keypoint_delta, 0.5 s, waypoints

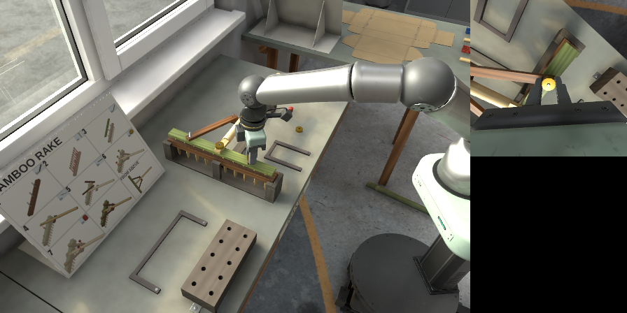R 45 746 721, 0 100 0, 20 0 -98, 23. Camera 878, 0 72 69, 100 0 0

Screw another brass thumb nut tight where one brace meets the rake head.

R500499500512501513488501487
